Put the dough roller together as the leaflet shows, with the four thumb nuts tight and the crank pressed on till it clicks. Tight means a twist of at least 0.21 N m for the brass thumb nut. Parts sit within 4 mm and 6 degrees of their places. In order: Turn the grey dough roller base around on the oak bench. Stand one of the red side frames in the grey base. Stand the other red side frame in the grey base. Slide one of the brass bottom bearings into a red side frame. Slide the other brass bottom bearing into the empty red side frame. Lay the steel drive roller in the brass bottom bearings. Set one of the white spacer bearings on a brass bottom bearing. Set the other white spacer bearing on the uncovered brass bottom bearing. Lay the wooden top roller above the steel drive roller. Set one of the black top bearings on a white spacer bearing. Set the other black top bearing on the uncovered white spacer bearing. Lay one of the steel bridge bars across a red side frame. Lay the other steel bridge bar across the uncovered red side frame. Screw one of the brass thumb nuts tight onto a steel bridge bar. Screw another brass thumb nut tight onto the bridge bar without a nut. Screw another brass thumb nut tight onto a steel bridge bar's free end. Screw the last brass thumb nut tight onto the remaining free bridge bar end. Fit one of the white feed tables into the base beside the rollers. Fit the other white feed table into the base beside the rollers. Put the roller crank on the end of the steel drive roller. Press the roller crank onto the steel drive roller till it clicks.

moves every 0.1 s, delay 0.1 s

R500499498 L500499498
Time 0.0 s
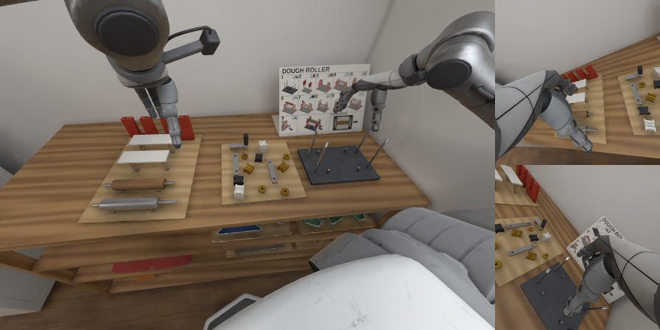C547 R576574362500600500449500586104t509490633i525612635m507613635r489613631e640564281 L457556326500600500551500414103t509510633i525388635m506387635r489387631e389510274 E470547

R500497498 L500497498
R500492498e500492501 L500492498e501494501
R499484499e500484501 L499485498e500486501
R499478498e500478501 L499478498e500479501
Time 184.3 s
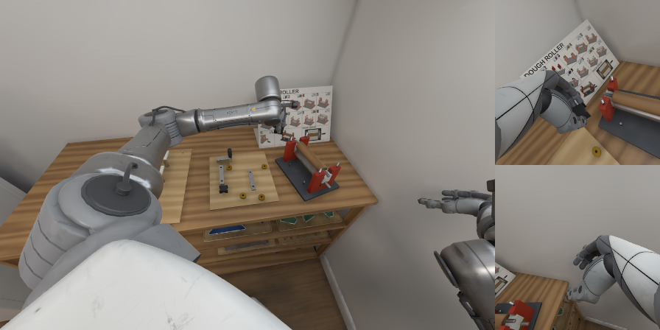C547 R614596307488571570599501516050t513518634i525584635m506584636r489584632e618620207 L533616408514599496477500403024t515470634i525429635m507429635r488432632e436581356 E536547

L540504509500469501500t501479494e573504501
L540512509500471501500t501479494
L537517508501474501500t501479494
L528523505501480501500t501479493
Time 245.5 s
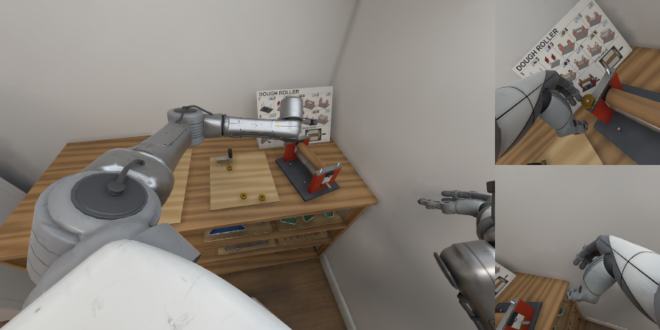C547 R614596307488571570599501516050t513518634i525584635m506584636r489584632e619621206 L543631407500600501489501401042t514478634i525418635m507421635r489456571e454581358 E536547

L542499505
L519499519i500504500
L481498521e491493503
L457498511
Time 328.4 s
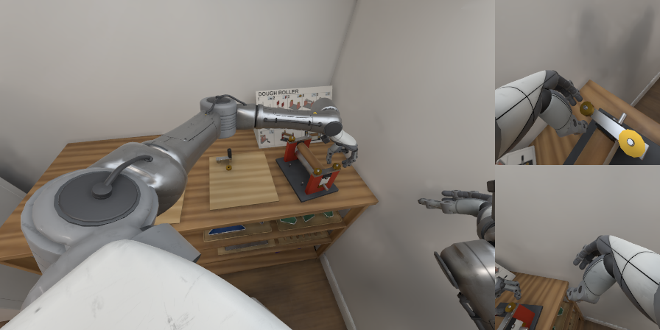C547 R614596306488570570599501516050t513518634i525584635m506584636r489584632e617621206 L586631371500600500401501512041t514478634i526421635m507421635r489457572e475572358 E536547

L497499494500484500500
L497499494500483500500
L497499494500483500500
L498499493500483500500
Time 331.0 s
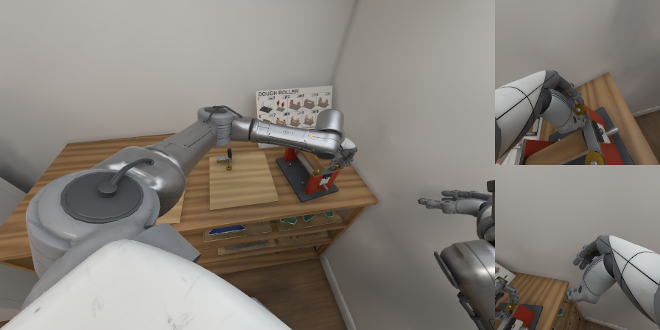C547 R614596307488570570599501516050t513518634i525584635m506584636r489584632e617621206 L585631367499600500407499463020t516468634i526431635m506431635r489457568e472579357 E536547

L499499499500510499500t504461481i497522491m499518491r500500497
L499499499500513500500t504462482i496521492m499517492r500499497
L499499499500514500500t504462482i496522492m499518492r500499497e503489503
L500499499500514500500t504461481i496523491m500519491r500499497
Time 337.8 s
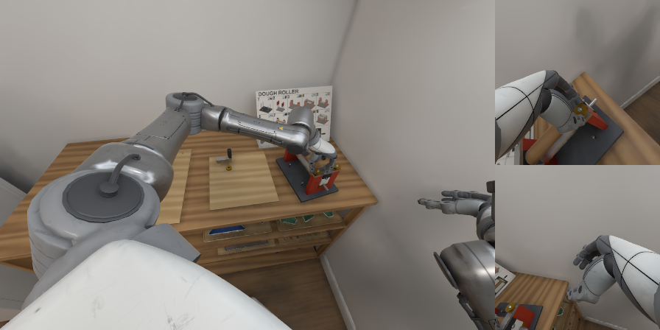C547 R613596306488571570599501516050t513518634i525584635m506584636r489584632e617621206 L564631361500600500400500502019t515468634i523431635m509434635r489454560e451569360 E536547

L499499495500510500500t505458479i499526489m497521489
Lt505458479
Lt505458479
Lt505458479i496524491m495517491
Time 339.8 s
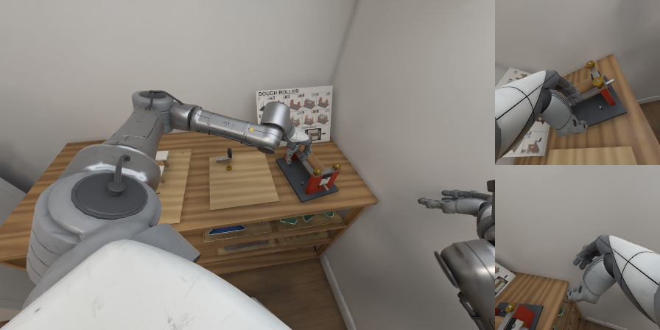C547 R614596307488571570599501516050t513518634i525584635m506584636r489584632e618620206 L542625369501600499414500449041t514478634i525421635m507420635r489457571e431568358 E536547

L468504511501470501500e488506495
L470505511501470501500
L471506510500469501500
L471505510500469501500
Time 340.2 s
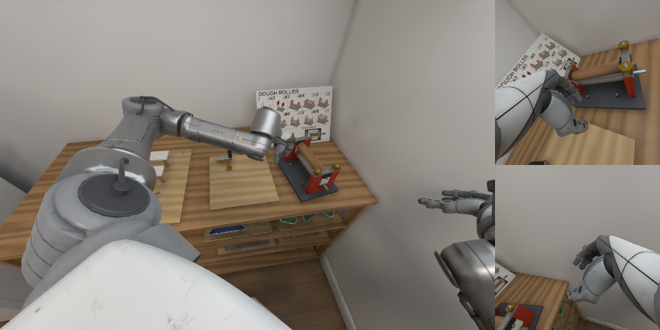C547 R614596307488570570599501516050t513518634i525584635m506584636r489584632e618621207 L529627374501600500443500418040t514478634i525421635m507421635r489457571e424571355 E536547

L471505510500470501500
L471504510500470501500
L471505510500470501500e501505499
L472505510500470501500
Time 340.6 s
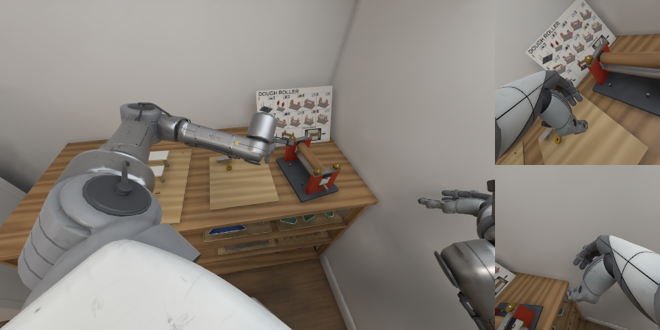C547 R614596307488570570599501516050t513518634i525584635m506584636r489584632e618620207 L517629378501600499483499401040t514478634i525421635m507421635r489457571e422575354 E536547

L471505510500470501500
L471506509500470501500
L470507510500469501500
L469513511500470501500
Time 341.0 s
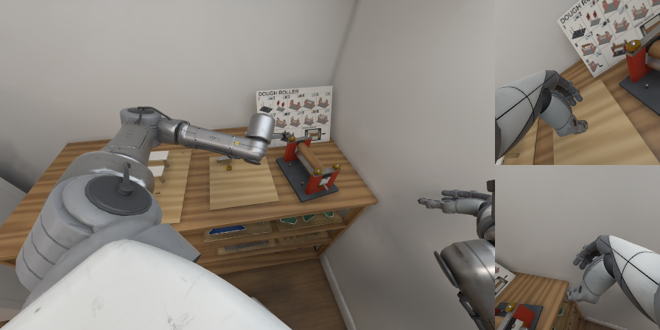C547 R614596307488570570599501516050t513518634i525584635m506584636r489584632e618621207 L505631383502600500526499403040t514478634i525421635m507421635r489457571e421577352 E536547

L467519511500471501500e500511496
L464525512499472501500
L462530513500472501500
L461534514500473501500
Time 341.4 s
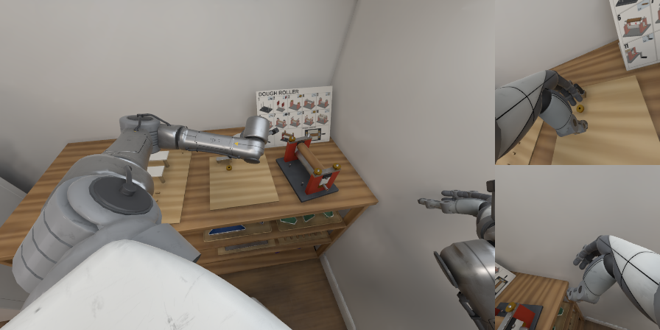C547 R614596307488570570599501516050t513518634i525584635m506584636r489584632e618621206 L490640388502600500563499422040t514478634i525421635m507421635r489457571e419582350 E536547

L462534514500474501500
L466530511500477501500e498512494
L473523509500481501500
L485512504501489500500
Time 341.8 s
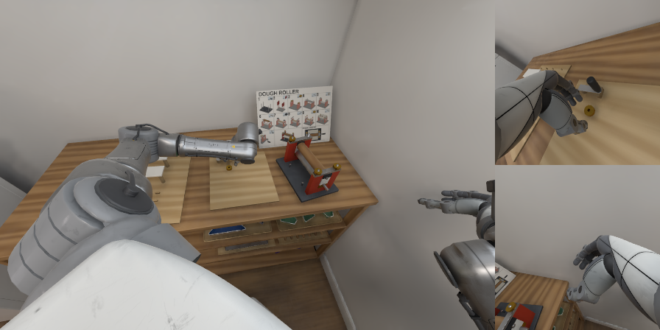C547 R614596307488571570599501516050t513518634i525584635m506584636r489584632e618621206 L476653394501600500586499449040t514478634i525421635m507421635r489457571e417588347 E536547

L495504501
hold
hold
hold
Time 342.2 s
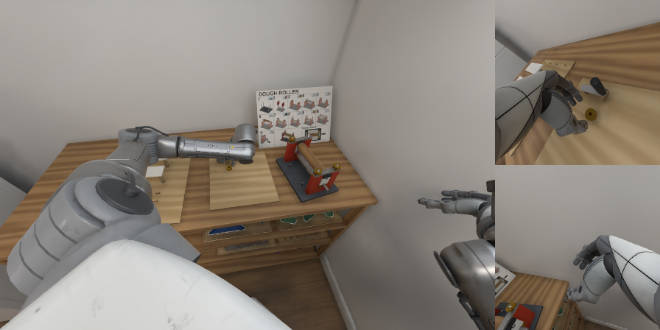C547 R614596307488570570599501516050t513518634i525584635m506584636r489584632e618621206 L473656395501600501589499454040t514478634i525421635m507421635r489457571e416590346 E536547

hold
L501498498
hold
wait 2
L501507501499500501500
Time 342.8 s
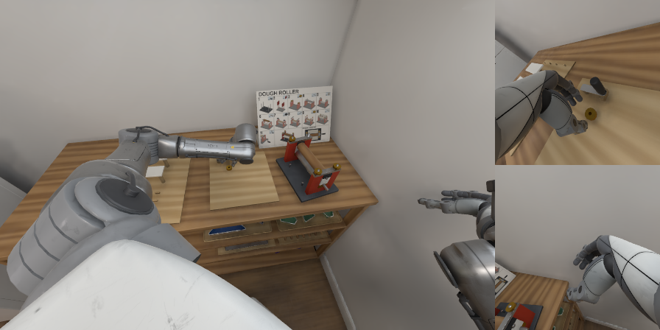C547 R614596307488571570599501516050t513518634i525584635m506584636r489584632e618621206 L474656395501600501589499454040t514478634i525421635m507421635r489457571e417590346 E536547

L501515503
L501519504
L501518503501499500500
L500516500
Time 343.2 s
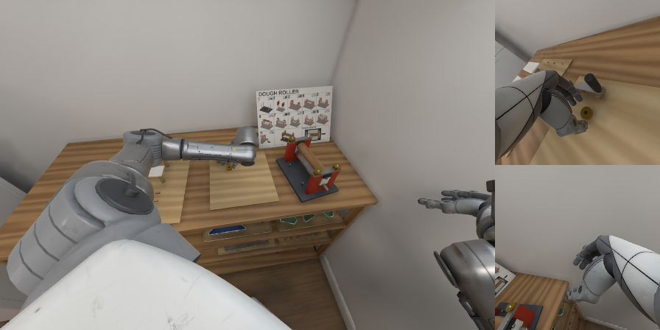C547 R614596307488571570599501516050t513518634i525584635m506584636r489584632e618621206 L474661396500600499589500454040t514478634i525421635m507421635r489457571e419592346 E536547

L500512499
L499506498500500500500
hold
hold
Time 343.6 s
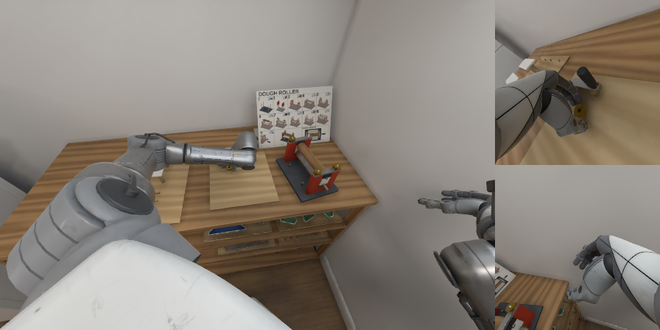C547 R614596307488570570599501516050t513518634i525584635m506584636r489584632e618621206 L474666396500600500589500455040t514478634i525421635m507421635r489457571e420595345 E536547

hold
L500499499t501497500i500504500m500504500
L500500499t501493500i500507500m500507500
Lt502490500i500510500m500510500
Lt501496500i500505500m500505500
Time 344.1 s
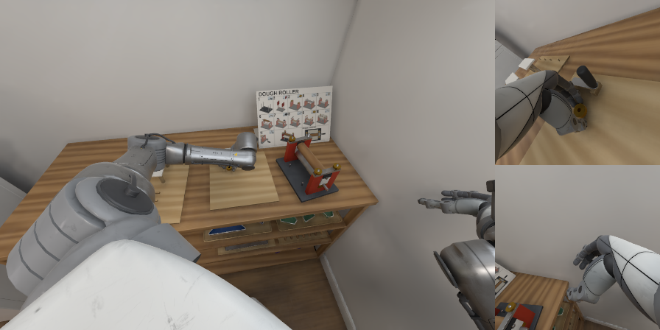C547 R614596307488571570599501516050t513518634i525584635m506584636r489584632e618621206 L474667396500600500589500455030t515473634i526426636m507426636r489457571e420595345 E536547

Lt501496500i500505500m500505500
Lt500497499i500502499m500502499
Lt501491498i499504499m500504498r500500498
Lt501486496i499506498m500505497r500500497
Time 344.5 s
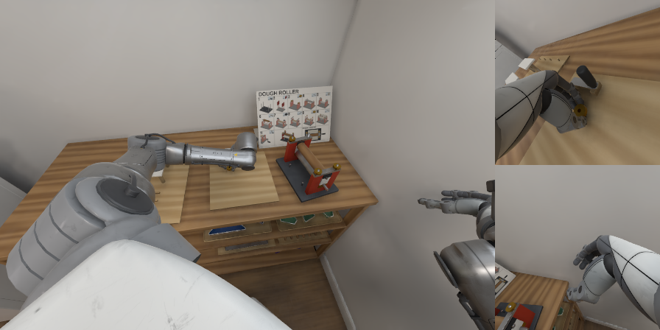C547 R614596307488571570599501516050t513518634i525584635m506584636r489584632e618621206 L474667396500600500589500455022t515469634i526430635m507431635r489457571e420595345 E536547

Lt501486496i499507498r500500497
Lt501486496i499508498m500506498r500500497
Lt501487497r500500497
L500497499t501487497i499509498r500500497
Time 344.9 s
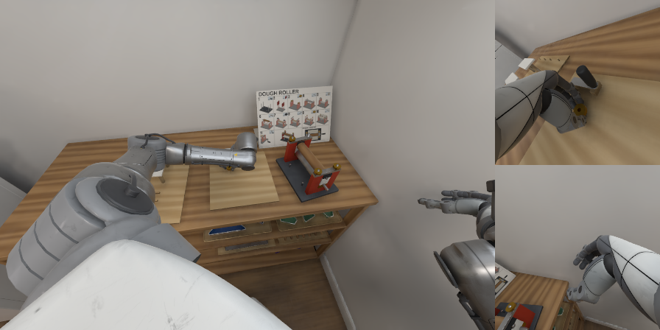C547 R614596307488571570599501516050t513518634i525584635m506584636r489584632e618621206 L474667396500600500589500455021t516468634i526430636m507431635r489456567e420595345 E536547

L500490499t501487497r500499497
L502481499t501487496i499508498r500499497
L509468501500502500500t501486496r500499497e504486509
L517458503500504500500t501486496e509482513
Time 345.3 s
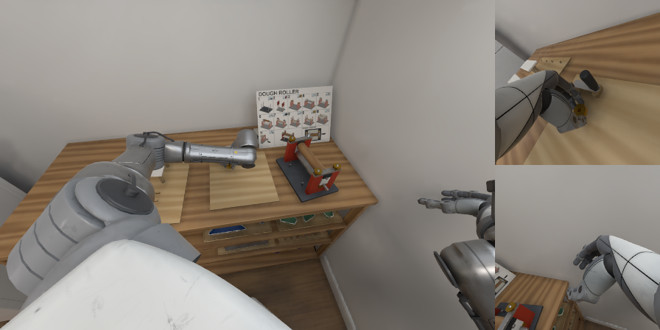C547 R614596307488571570599501516050t513518634i525584635m506584636r489584632e618621206 L475660396500600500589500454021t515468634i526431636m507432635r489455562e420592346 E536547

L527452505500506501500t501487496r500499498e518478517
L536451506500507500500t501487496e523465522
L541450507500508500500t501487496r500498499e530450527
L543452508500509500500t501487496e533446525
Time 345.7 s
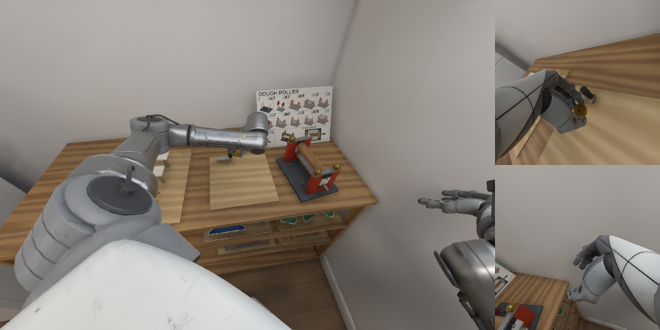C547 R614596307488571570599501516050t513518634i525584635m506584636r489584632e618621207 L487643399500600500585500447021t515468634i526431636m507432635r489454561e425584352 E536547

L547456508500511500500t501487496e537452520
L549461509500512500500t501487496e541464515
L554467509500514500500t501487497
L558473510500516499500t501487497
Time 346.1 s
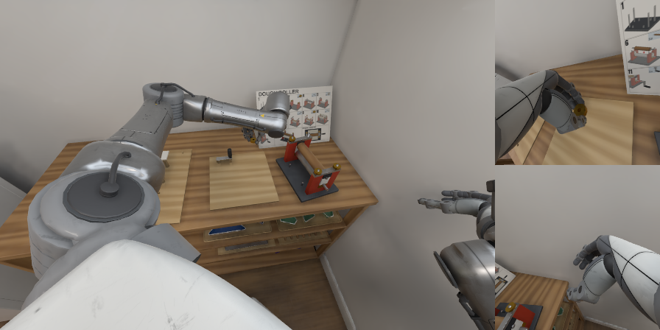C547 R614596307488571570599501516050t513518634i525584635m506584636r489584632e618620206 L506626403499600500575501434021t515468634i526431636m507432635r489453560e439564360 E536547

L560478511500517499500t501487497
L561480511500517499500t501486496
L561484511501517500500t501486496e551492499
L561489511501516499500t501486496
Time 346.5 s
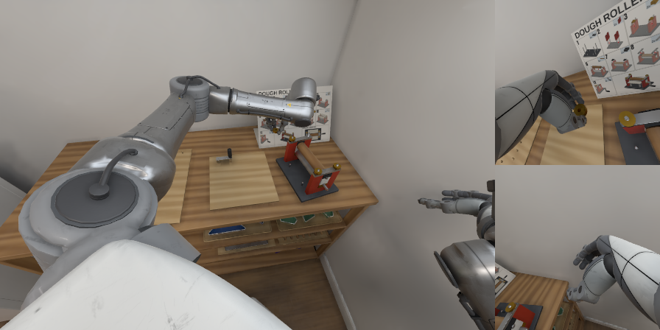C547 R614596307488571570599501516050t513518634i525584635m506584636r489584632e617620206 L531617408500600499558500418021t515468634i526431636m507432635r489453560e457561362 E536547

L562496511501515499500t501487496
L562503511501513499500t501487496i498508497
L558511511501512499500t501487496
L551516510501510499500t501486497m500505499
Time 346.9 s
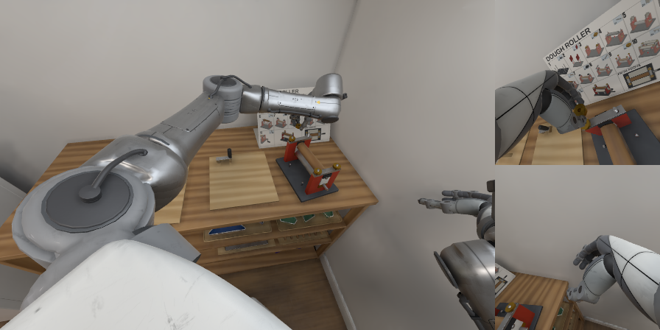C547 R613596306488571570599501516050t513518634i525584635m506584636r489584632e617621206 L559618415499600499538500408021t515469634i526431635m507432635r489453560e485560358 E536547

L534518506501507499500t501486497i499508498
L517518502t501486497
L503512500t501486496
L498506500t501487496
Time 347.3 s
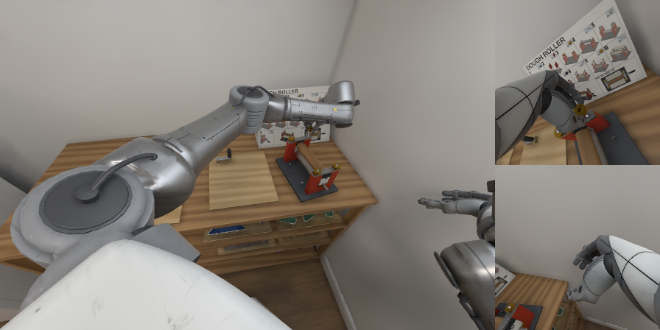C547 R613596306488570570599501516050t513518634i525584635m506584636r489584632e617621207 L568624417499600499533500405021t515468634i526430635m507431636r489453560e495563353 E536547

L498501499501501499500t501487496
Lt501487496
Lt501487497
Lt501487497
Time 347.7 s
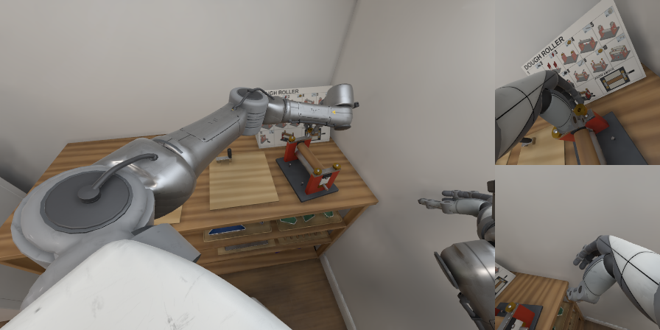C547 R613596306488570570599501516050t513518634i525584635m506584636r489584632e617621206 L569624417500600500532500405021t516468634i526430635m507431636r489453560e495565353 E536547

Lt501487497
L497499499t501487496
L496499500t501487496
Lt501487496
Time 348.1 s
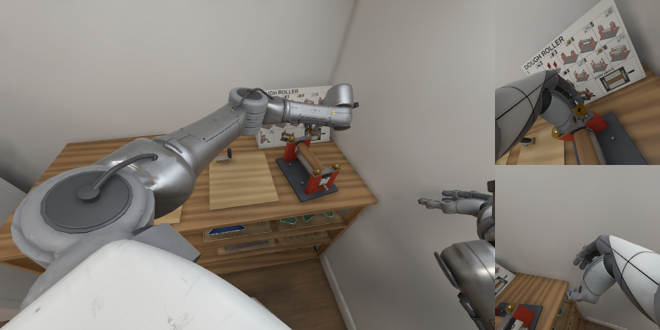C547 R613596306488570570599501516050t513518634i525584635m506584636r489584632e617621206 L569625417500600500532500405021t515468634i526430635m507431636r489453560e495565353 E536547

Lt501487497
Lt501487497
Lt501487497
L498499498t501487496
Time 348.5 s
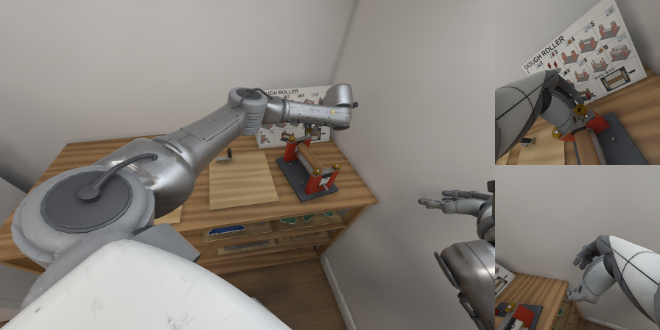C547 R613596306488570570599501516050t513518634i525584635m506584636r489584632e617621206 L568625417500600500532500405021t515468634i526430635m507432636r489453560e494565353 E536547

L497501498500500501500t501487496
L497503498500500502500t501487496
L498504498t501487497
L499504498t501487497
L499504499t501487497
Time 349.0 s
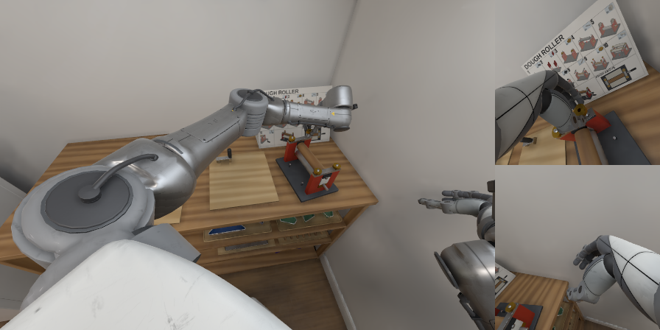C547 R613596306488570570599501516050t513518634i525584635m506584636r489584632e617621206 L568626417498600500532501405021t515468634i526430635m507432636r489453560e495565353 E536547

L498504499t501487496
L498504498t501487496
L499504498t501487496
L499504499t501487497
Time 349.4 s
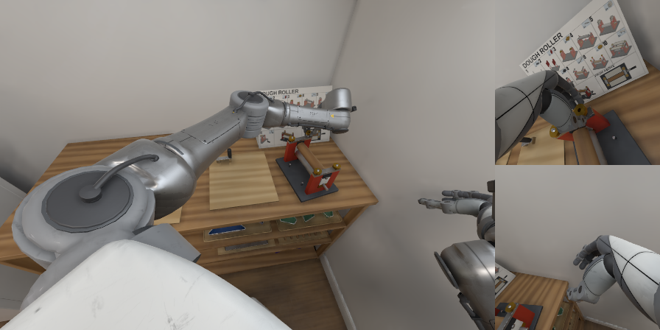C547 R613596306488570570599501516050t513518634i525584635m506584636r489584632e617621206 L568628417498600500532501405021t515468634i526430635m507432636r489453560e495567353 E536547

L499503499t501487497
Lt501487496
Lt501487496
Lt501487496
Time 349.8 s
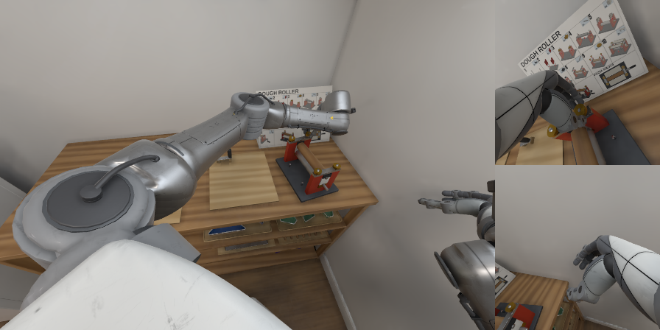C547 R613596306488570570599501516050t513518634i525584635m506584636r489584632e617621206 L568630417498600500532501405021t516468634i526430636m507431635r489453560e496567352 E536547

Lt501487496m500506497
Lt501487496
Lt501490497i499507498m500504498
L499500498t500497500i500502500m500501500
Lt500501500i500499500m500500501
Lm500499500
L497500498t500501500i500499500
L488501495499500499500t500501500m500499500
L479502491500499498500t500503500i500498500m500497500
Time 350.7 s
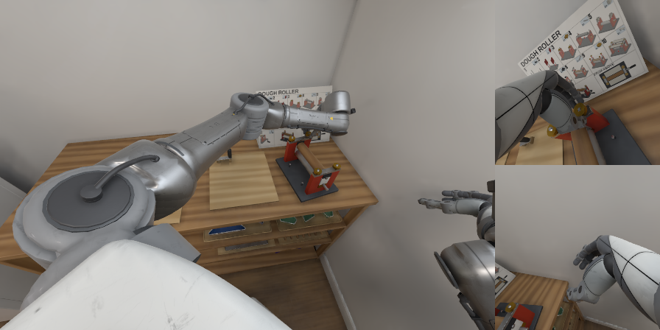C547 R613596306488570570599501516050t513518634i525584635m506584636r489584632e617621206 L567630416498600500532501405025t515470634i526428636m507430636r489453560e495568352 E536547

L484501487500500498500t499506500i499494499m500492500r500501503
L498500485t499507500i499493499m500492500r500503507
L525499496i499495500r500503507
L541500510i500499500r500502506
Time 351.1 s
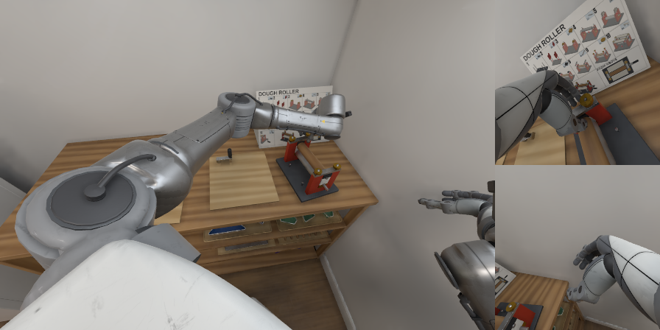C547 R614596306488570570599501516050t513518634i525584635m506584636r489584632e618621206 L565631412501600500532500405039t514476634i526419635m507422636r489455565e488569355 E536547

L532498521r500501504
L506498524i500503500m500503499r500500503
L475498513i500501500
L456498497e447508526
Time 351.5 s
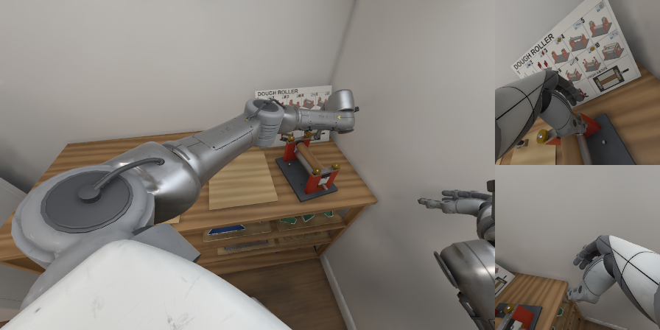C547 R613596306488570570599501516050t513518634i525584635m506584636r489584632e616620207 L572631421499600499532499405041t514478634i526421636m507420636r489457571e503569347 E536547

L461498483e450509522
L484498473
L518499478
L544500497
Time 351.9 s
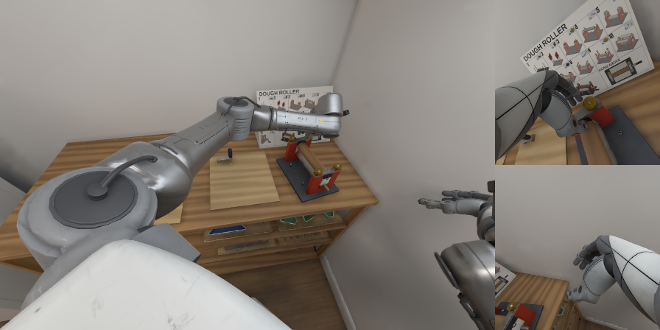C547 R614596306488571570599501516050t513518634i525584635m506584636r489584632e619621206 L565631413501600500532500405041t514478634i526421635m507421635r489456571e490572354 E536547

L540499515
L516498524
L485498518m500504499
L462498503m500501500e459513519
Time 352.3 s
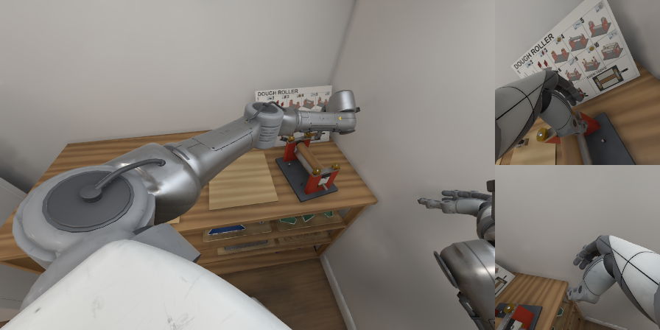C547 R613596307488570570599501516050t513518634i525584635m506584636r489584632e616620207 L573631420500600499532499405041t514478634i526421635m507420636r489456571e504571346 E536547

L456499488e444515524
L475498477
L504499474
L534500489
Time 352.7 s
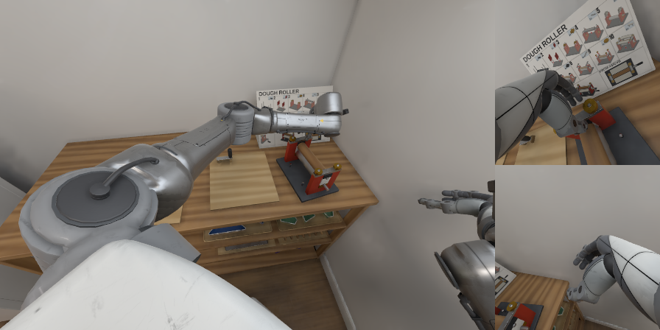C547 R614596306488571570599501516050t513518634i525584635m506584636r489584632e619621206 L563630414501600501532500405041t514478634i526421635m507421636r489456571e488575354 E536547

L543500508
L527499521
L499498522
L472498510e477508511
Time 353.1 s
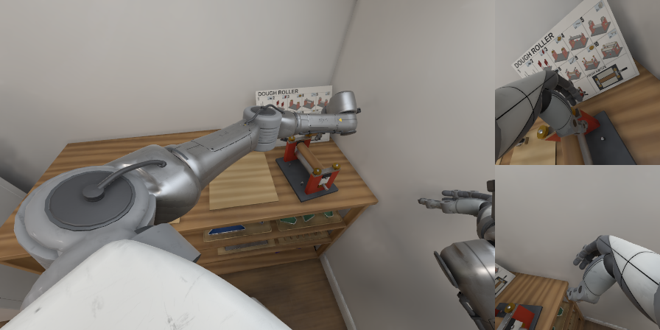C547 R613596307488570570599501516050t513518634i525584635m506584636r489584632e616620207 L573631419499600499532500405041t514478634i526421635m507420636r489456571e504573346 E536547

L457498495e448516523
L464498483e454516518
L486499474
L519500478499500500500
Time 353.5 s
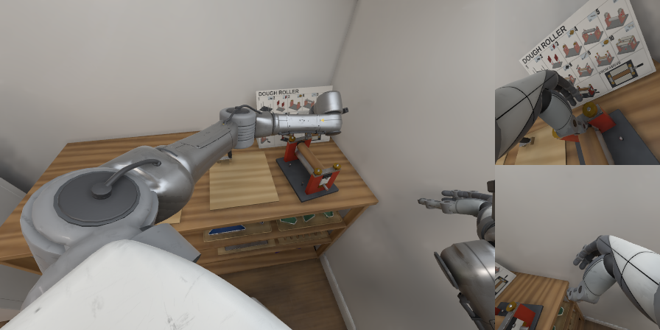C547 R614596306488570570599501516050t513518634i525584635m506584636r489584632e618621206 L562631416501600501532500405041t514478634i526421635m507421636r489456571e490577352 E536547

L543500496
L539499515
L516498525
L486498519
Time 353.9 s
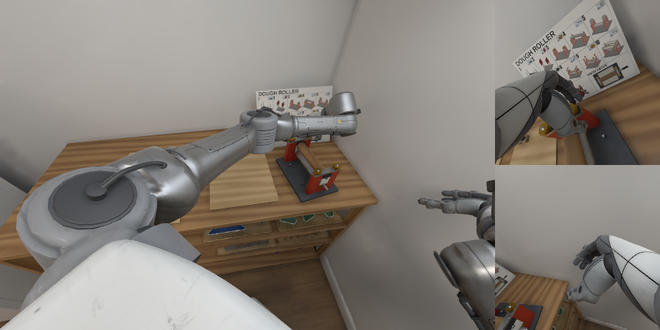C547 R613596307488571570599501516050t513518634i525584635m506584636r489584632e617621206 L574631417500600499532499405041t514478634i526420635m507419636r489456571e502576346 E536547

L464498503e462515518
L456499489
L472498479
L499499473
